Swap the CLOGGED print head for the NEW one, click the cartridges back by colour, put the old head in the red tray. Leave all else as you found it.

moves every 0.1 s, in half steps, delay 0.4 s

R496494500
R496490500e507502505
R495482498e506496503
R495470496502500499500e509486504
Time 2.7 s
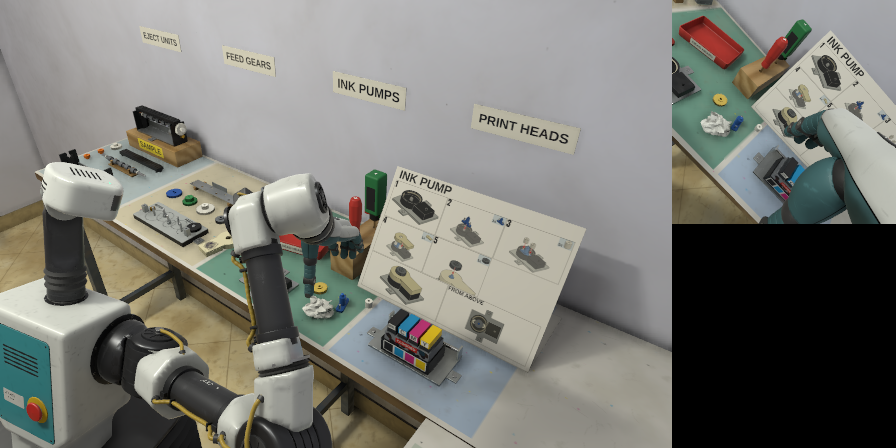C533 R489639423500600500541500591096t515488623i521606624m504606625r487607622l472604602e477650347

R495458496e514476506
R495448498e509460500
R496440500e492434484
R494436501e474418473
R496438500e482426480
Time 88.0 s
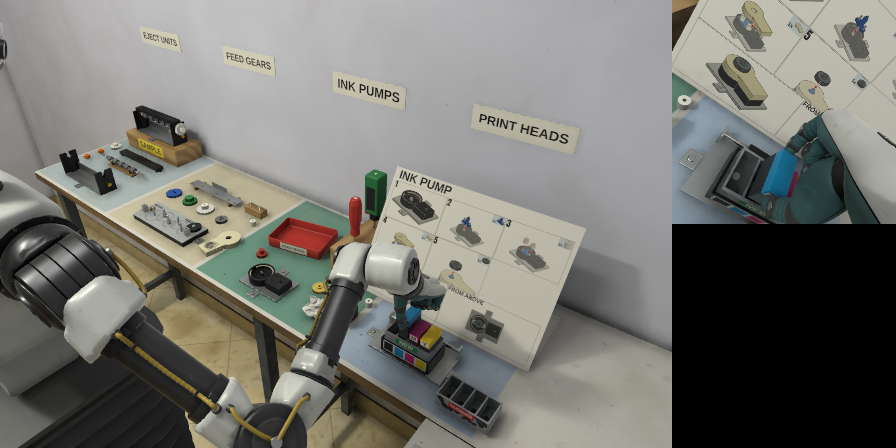C533 R530677433499600502563500578025t515520624i514575625m506545563r490543556l478542551e469657355

R498508501
R497508499
R497510499
R497510499
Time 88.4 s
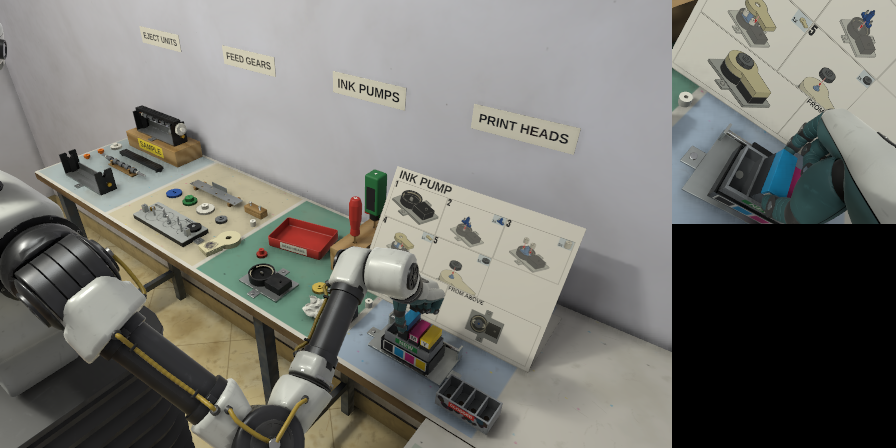C533 R530679433499600502563500578025t515520624i514575625m506545563r490543556l478542551e468659355

R498510501
R498508501
R498508501
R497510499
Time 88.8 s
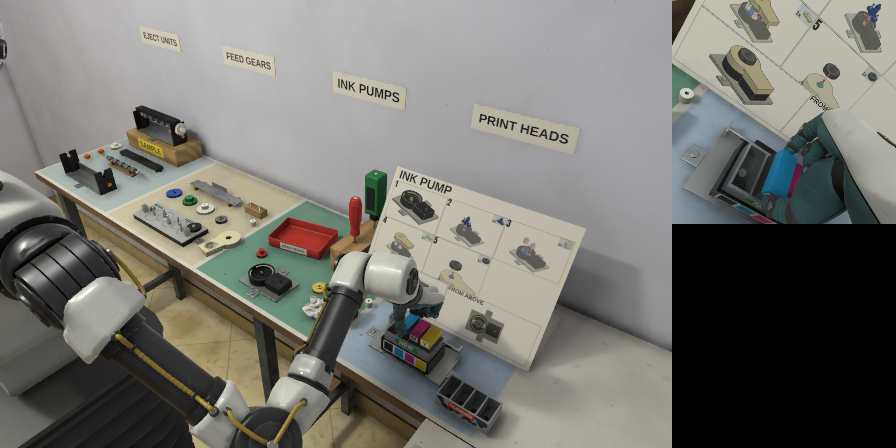C533 R530682433499600502563500578025t515520624i514575625m506545563r490543556l478542551e467660355

R497514499498500501500
R497520499
R500524500
R500528500t505542483
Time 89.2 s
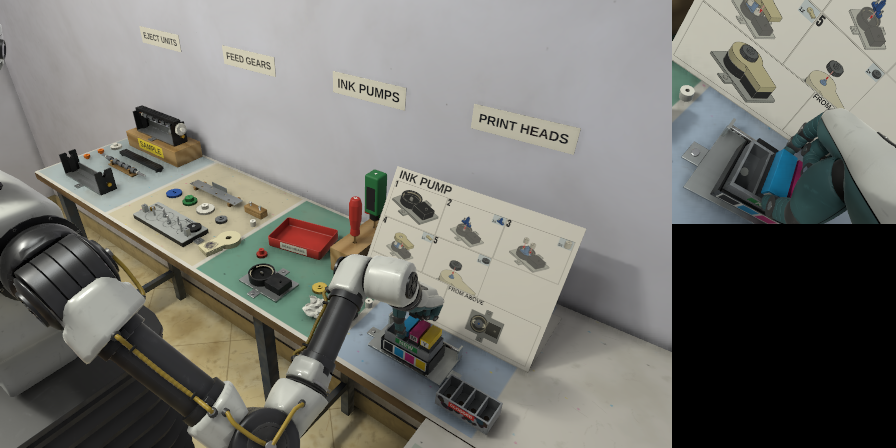C533 R530683433499600502563499578025t515520624i514575625m506545563r490543556l478542551e466660356

R499532498
R499536498
R499540498
R500544500
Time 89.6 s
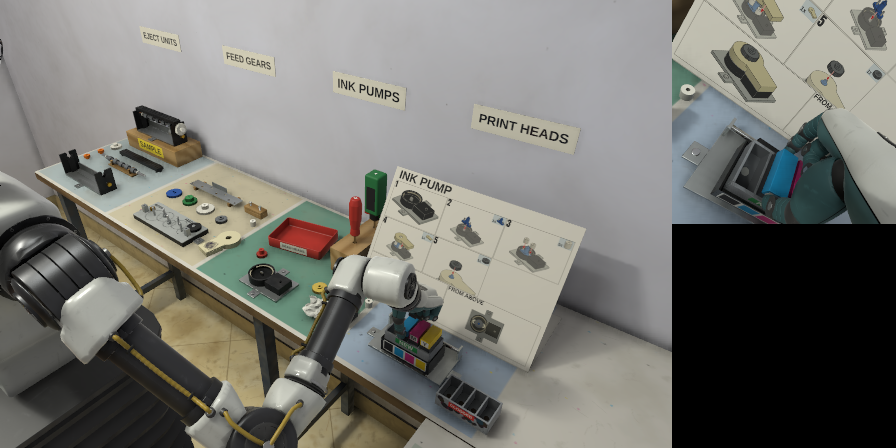C533 R530683434500600502563499578025t515520624i514575625m506545563r490543556l478542551e466661357

R502500504498500501500
R501498502499500503500
hold
hold
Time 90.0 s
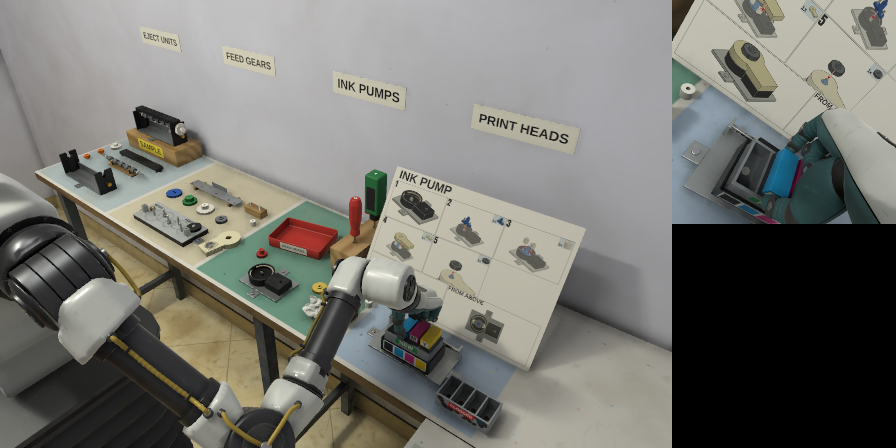C533 R530684433500600502563498578025t515520624i514575624m506545563r490543556l478542551e466661357

R498502501
hold
R498500501498500501500
R497494499
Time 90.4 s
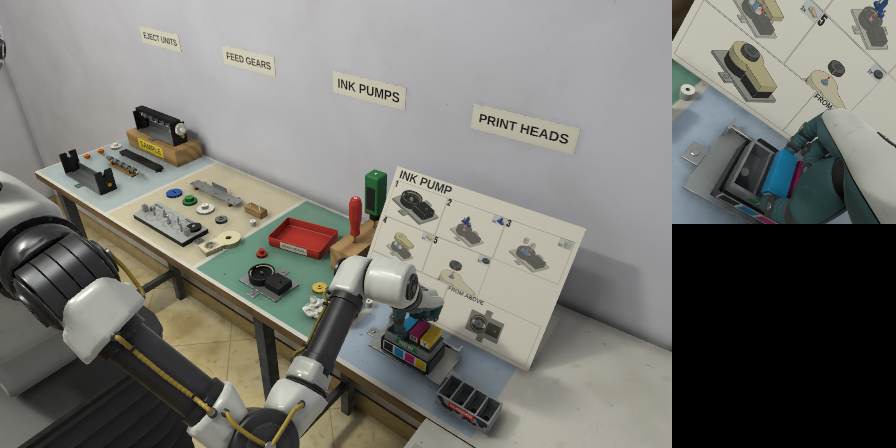C533 R530684434499600502562499578026t516519624i514575624m506545563r490543556l478542551e466661356

R497490499
R497490499
hold
R497490499
hold
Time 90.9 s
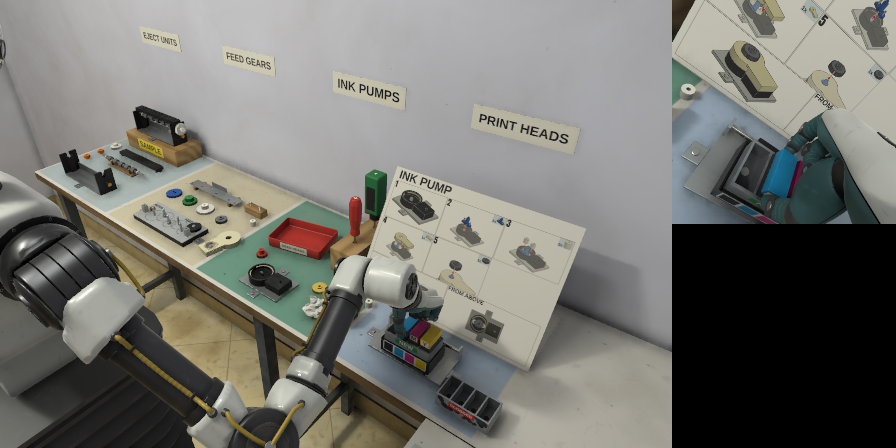C533 R530684434499600501562499578026t516519624i514575624m506545563r490543556l478542551e466661356

hold
R497496499
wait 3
R497496499500500500500
hold
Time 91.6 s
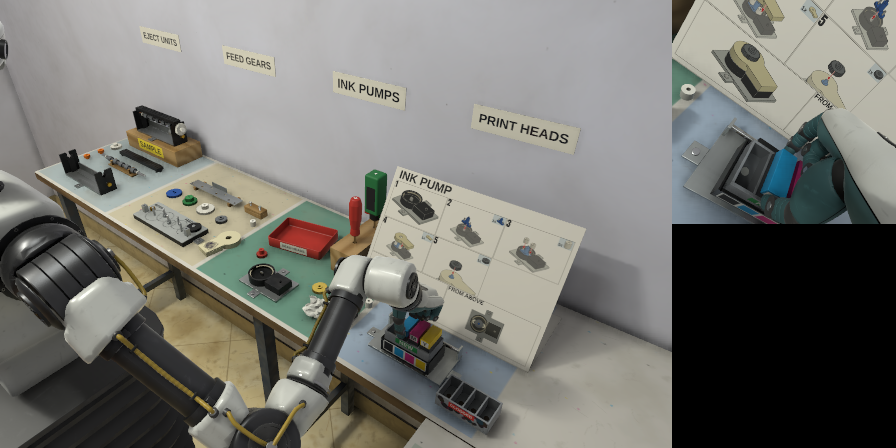C533 R530684434499600502562499578026t516519624i514575624m506545563r490543556l478542551e466661355

hold
hold
Rt503539486i507459485
Rt501519496i503481496
Rt500499500i500501500
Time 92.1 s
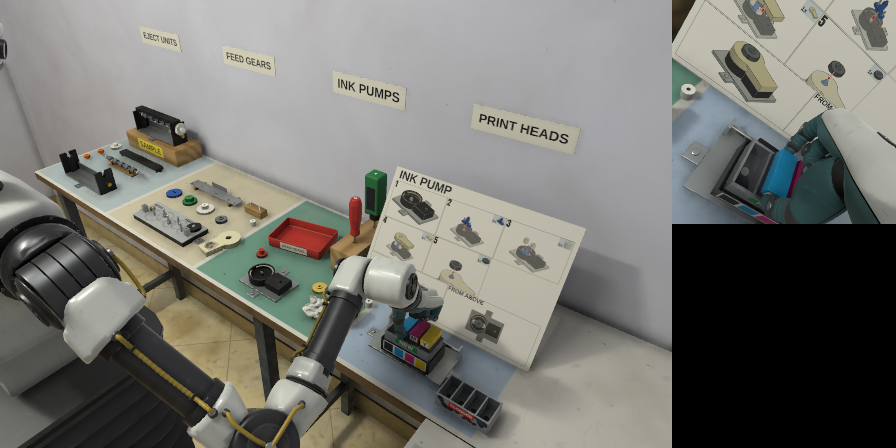C533 R530684434500600502562499578026t516519624i514575625m506545563r490543556l478542551e466661355

Rt500498500i500503500
Rt500496500i500504500
Rt500487499i500512500m500499504r500499502l500499501
Rt499488500i500513500m500499506r500498506l500498505
Rt499493500i500507500m500500506r500499504l500499504
Rt499499501i501499501m500500506r500497504l501499506
R498482501t500502500m500500505r500498504
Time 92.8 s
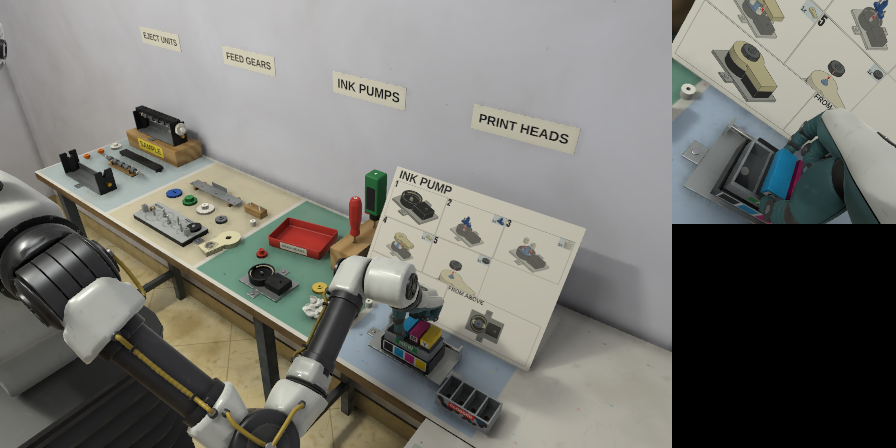C533 R530683433499600502562499578031t516515624i514579625m506545563r490543556l478542551e466660355

R496462502498502501500m500500504l501499504
R482446514t500501500i500499500l500500502
R461444528m500500501r500500502
R435456548m500500501l500500501
